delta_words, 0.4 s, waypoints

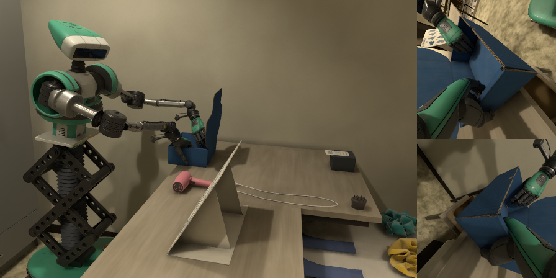R -87 640 1879, 43 88 -20, 18 13 97, 5, tips 14 36 124, 20 56 124, 4 56 125, -12 55 121, -27 54 109. L -11 613 2145, 51 85 11, 8 -17 98, 39, tips 16 -32 125, 21 -89 125, 4 -84 125, -13 -73 122, -28 -80 109. Base. Camera 1462, 1 27 96, 100 -3 0

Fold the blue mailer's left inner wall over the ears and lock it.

R down 12 near 3 tipnear 1 tipright 1 close 5t502517494i500493497m500495498r501499499l500500500 L right 1 down 3 away 2 tipaway 0 close 2t500501500i500508500m500500500r501500500l500505500 B500500500
